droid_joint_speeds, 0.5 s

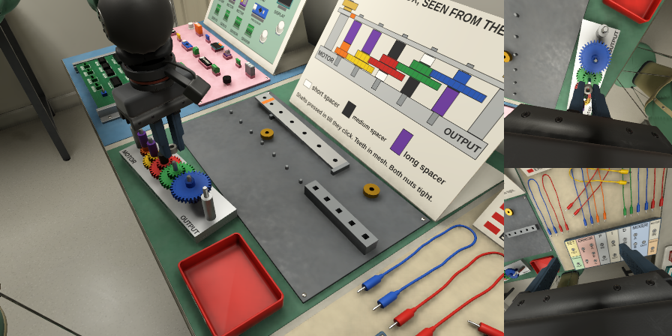R joints 135 67 -109 103 -68 108 -144, 658 -479 283, 0 0 -100, 0 -100 0, 110. L joints 115 35 -96 129 111 -84 12, 519 19 110, 0 0 -100, -98 -18 0, 14. Torso joints 482. Camera 421 -437 485, 34 63 -70, 86 -51 -4

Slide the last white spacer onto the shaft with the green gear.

[0.00, 0.00, 0.00, 0.00, 0.00, 0.00, 0.00, 0.00, 0.00, 0.00, 0.00, 0.01, -0.01, 0.00, 0.01, 1.00, 0.000]
